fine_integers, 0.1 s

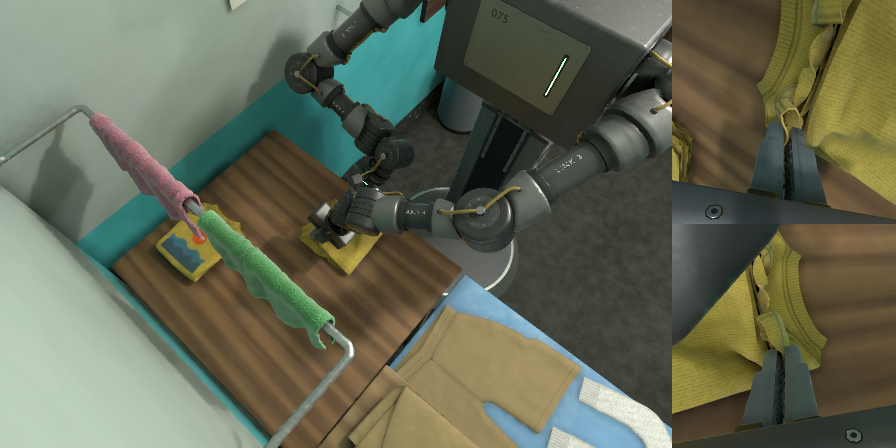R 399 -202 812, 51 -30 -80, 1 -93 36, 4. L 522 -195 811, 16 -46 -87, -6 88 -48, 4. Base. Camera 854 218 1882, -32 -33 -89, -68 73 -2
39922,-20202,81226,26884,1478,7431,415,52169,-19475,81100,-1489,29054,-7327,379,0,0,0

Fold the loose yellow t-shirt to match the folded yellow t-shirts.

39934,-20479,80223,26990,1444,7367,0,52173,-19709,80151,-1488,29040,-7339,0,0,0,0
